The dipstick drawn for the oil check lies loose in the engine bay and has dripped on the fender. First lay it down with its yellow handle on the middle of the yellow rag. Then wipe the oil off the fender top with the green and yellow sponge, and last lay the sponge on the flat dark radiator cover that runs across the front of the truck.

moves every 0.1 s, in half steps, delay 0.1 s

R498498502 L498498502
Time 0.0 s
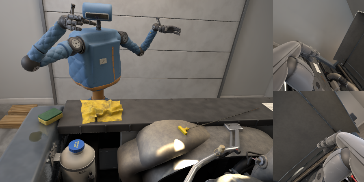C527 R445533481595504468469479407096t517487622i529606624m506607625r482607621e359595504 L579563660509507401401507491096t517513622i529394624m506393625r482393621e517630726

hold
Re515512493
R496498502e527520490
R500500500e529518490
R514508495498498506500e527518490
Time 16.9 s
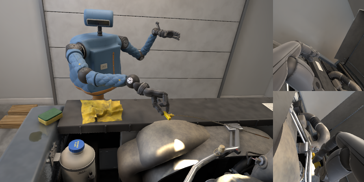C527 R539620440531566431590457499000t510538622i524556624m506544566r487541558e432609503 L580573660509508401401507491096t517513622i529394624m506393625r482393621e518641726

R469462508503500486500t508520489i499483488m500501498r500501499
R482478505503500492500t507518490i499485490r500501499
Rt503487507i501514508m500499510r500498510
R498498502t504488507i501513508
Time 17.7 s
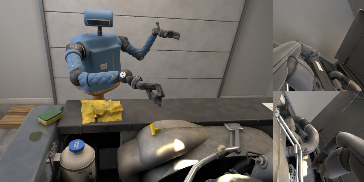C527 R533612442537564432585447497000t512548620i523544622m506544574r487540567e424611499 L580573660509508401401507491096t517513622i529394624m506393625r482393621e518640726

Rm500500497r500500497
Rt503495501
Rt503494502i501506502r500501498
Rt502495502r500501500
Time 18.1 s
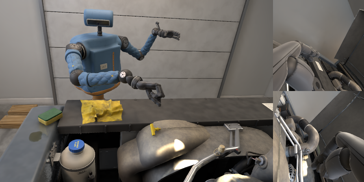C527 R533612442537564432585447497000t512547620i523543622m506544572r487540565e424611499 L579573660509508401401507491096t517513622i529394624m506393625r482393621e518640726

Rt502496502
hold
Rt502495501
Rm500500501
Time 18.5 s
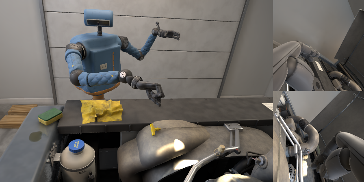C527 R533612442537564432585447497000t512547620i523544622m506544572r487541564e424611499 L579573660509508401401507491096t517513622i529394624m506393625r482393621e518641726

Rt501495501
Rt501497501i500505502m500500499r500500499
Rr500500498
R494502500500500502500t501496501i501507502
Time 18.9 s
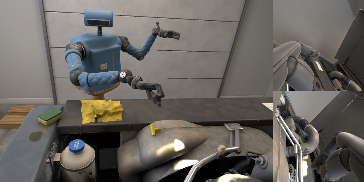C527 R533612442537564432585447497000t511546620i523543622m506544572r487541564e424611499 L579573660509508401401507491096t517513622i529394624m506393625r482393621e518641726

R490512495499500510500t499489502i501514504m500500501r500500501
R485522491497500518500t497479502i502524505m500500503r500499503
R479532487497500522500t497476502i503527505m500500504r500499504
R477538484498502526500t502483501i502524502
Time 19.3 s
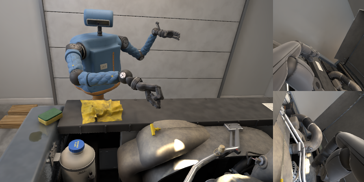C527 R532615441533565432588453497000t510538621i524552625m506544572r487541564e423610499 L579573660509508401401507491096t517513622i529394624m506393625r482393621e518641726

R477538484498502528500t504491501i501515500
R481534489496500524500t505497501i501507499
R483526491497500518500t504500501i500499498
R486516495499500512500i500497498
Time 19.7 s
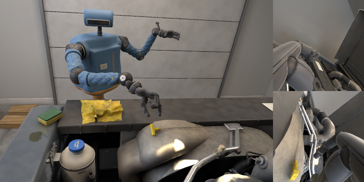C527 R527624437519569430596471497021t512521622i526574627m506544575r487540567e424608499 L580573660509508401401507491096t517513622i529394624m506393625r482393621e518641726

R492506499500500506500
Rt501501500
hold
hold
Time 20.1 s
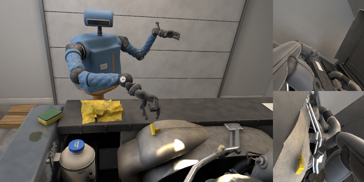C527 R526627436515569429597477498019t515522623i526571625m506544575r487540567e424608499 L579573660509508401401507491096t517513622i529394624m506393625r482393621e518641726

R498502496508500501500t501500501i500499500
R501508490516500503500t502501501
R501512486520500503500
R503516488524500502500
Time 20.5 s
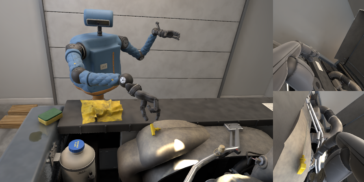C527 R526628435514574434597478496018t516522623i526570625m506544575r487540567e427607500 L579573660509508401401507491096t517513622i529394624m506393625r482393621e518641726

R501522490520500501500
R499524492512500501500
R496522496506500500500
R496518498
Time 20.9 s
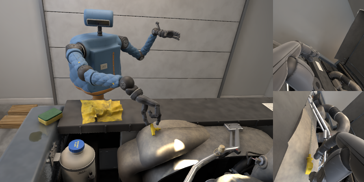C527 R527634433513582445598480493017t517523624i526570625m506544575r487540567e435605503 L580573660509508401401507491096t517513622i529394624m506393625r482393621e518641726

hold
R498500502
hold
hold
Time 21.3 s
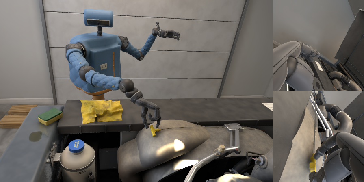C527 R527636432513583446598480493017t517523624i526570625m506544575r487540567e436605504 L579573660509508401401507491096t517513622i529394624m506393625r482393621e518641726

R496498502
Rt500502500i500496500
R494498502t500503499i500496499
R492498501t501514497i499485496m500500498r500500498
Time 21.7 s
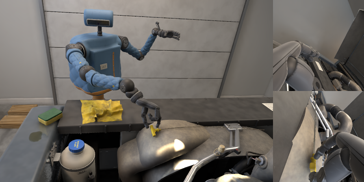C527 R527636432513583446598480493016t517524624i526569625m506544575r487540567e436606504 L579573660509508401401507491096t517513622i529394624m506393625r482393621e518641726

R492496503t502526492i498475490m500500497r500500497
R494496504t500498501i500501501m500500501r500500501
R496500504t500496501i501504501m500500501r500500501
Rt501501500i500498500m500500499r500501499
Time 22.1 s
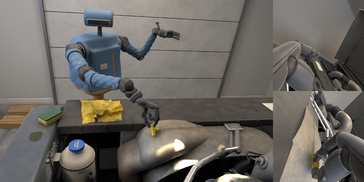C527 R526636432513583446598480493001t517534622i525558623m506544573r487540565e435606504 L579573660509508401401507491096t517513622i529394624m506393625r482393621e518641726

R496500502t500498501i501504501m500500501r500500501
Rm500500501r500500501
Rt499496501
hold
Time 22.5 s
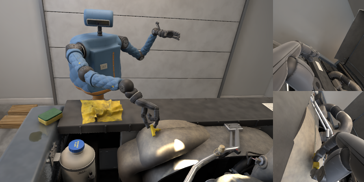C527 R526637432513583446598480493007t517530623i525563624m506544575r487540566e434606503 L579573660509508401401507491096t517513622i529394624m506393625r482393621e518641726

Rt500499500
R496498500500498500500
R498498496500496500500
R500496496500494502500
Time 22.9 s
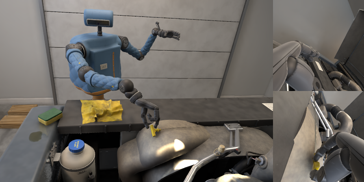C527 R526637432513583446598480494010t517528624i525565625m506544575r487540567e435606504 L579573660509508401401507491096t517513622i529394624m506393625r482393621e518641726

R500496498500494502500
hold
hold
hold
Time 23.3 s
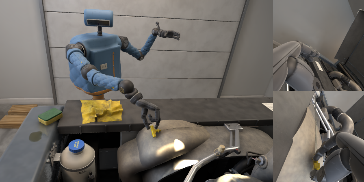C527 R527637431514583446598481497010t517528624i525565625m506544575r487540567e438604506 L580573660509508401401507491096t517513622i529394624m506393625r482393621e518641726

hold
R496498502
R494498502
R494496504
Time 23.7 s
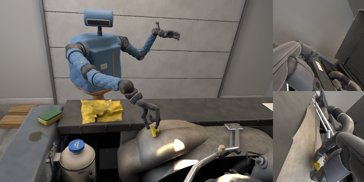C527 R527637431514583446598481497010t517528624i525565625m506544575r487540567e439604506 L579573660509508401401507491096t517513622i529394624m506393625r482393621e518641726

hold
hold
hold
R496498502492494497500
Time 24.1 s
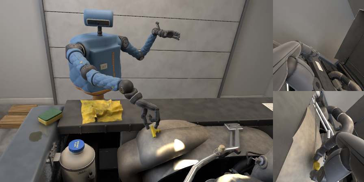C527 R527637431514583446598481497010t517528624i525565625m506544575r487540567e438604505 L579573660509508401401507491096t517513622i529394624m506393625r482393621e518641726

R496496500486488495500
R496496496486488495500
R496496496490490495500
R496496500494492498500
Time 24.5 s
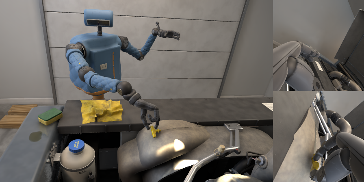C527 R527637430520578441598479505010t517528624i525565625m506544575r487540567e435607504 L579573660509508401401507491096t517513622i529394624m506393625r482393621e518641726

hold
hold
hold
Rt500505500i500495500
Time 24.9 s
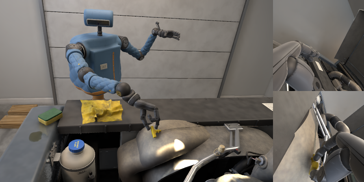C527 R527636430523577440597478509010t517528624i525565625m506544575r487540567e434608504 L579573660509508401401507491096t517513622i529394624m506393625r482393621e518641726

hold
Rt500505500i500495500
Rt500505500i500495500
Rt500504500i500495500
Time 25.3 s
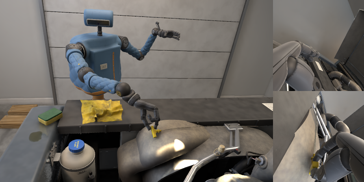C527 R527636430523577440597478509003t517532624i525560625m506544575r487540567e434608504 L579573660509508401401507491096t517513622i529394624m506393625r482393621e518641726

Rt500501500i500499500
Rt501508497i499492496m500500499r500500499
Rt502515494i499485493m500500497r500500497
Rt502521492i498480491
